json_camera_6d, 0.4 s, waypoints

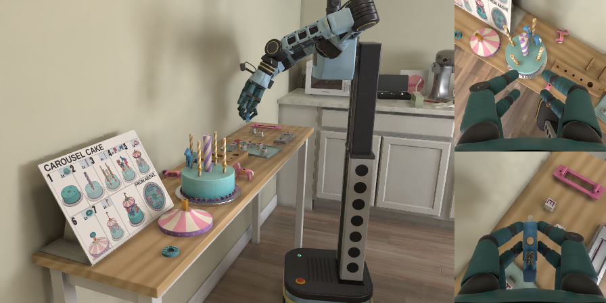R 105 -197 2312, -11 61 79, 98 -6 19, 17, tips 19 -16 131, 19 17 131, -19 15 130, -19 -15 130. L 67 -172 1549, -49 85 20, -12 -30 95, 34, tips 19 25 131, 19 -25 131, -19 -25 131, -19 25 131. Base. Camera 1483, 0 -96 -29
{"right": {"position": [0.105, -0.197, 2.312], "rotation": [-0.157, -0.793, 0.588, 0.981, -0.056, 0.186], "gripper": 0.017, "thumb": [0.019, -0.016, 0.131], "index": [0.019, 0.017, 0.131], "middle": [-0.019, 0.015, 0.130], "ring": [-0.019, -0.015, 0.130]}, "left": {"position": [0.067, -0.172, 1.549], "rotation": [-0.863, -0.440, -0.248, -0.122, -0.295, 0.948], "gripper": 0.034, "thumb": [0.019, 0.025, 0.131], "index": [0.019, -0.025, 0.131], "middle": [-0.019, -0.025, 0.131], "ring": [-0.019, 0.025, 0.131]}, "base": [0.000, 0.000, 0.000]}

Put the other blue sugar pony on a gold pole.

{"right": {"position": [0.112, -0.212, 2.259], "rotation": [-0.516, -0.742, 0.428, 0.773, -0.187, 0.607], "gripper": 0.003, "thumb": [0.019, -0.015, 0.130], "index": [0.019, 0.014, 0.130], "middle": [-0.019, 0.014, 0.130], "ring": [-0.019, -0.014, 0.130]}, "left": {"position": [0.068, -0.172, 1.549], "rotation": [-0.863, -0.441, -0.248, -0.122, -0.295, 0.948], "gripper": 0.034, "thumb": [0.019, 0.025, 0.131], "index": [0.019, -0.025, 0.131], "middle": [-0.019, -0.025, 0.131], "ring": [-0.019, 0.025, 0.131]}, "base": [0.000, 0.000, 0.000]}
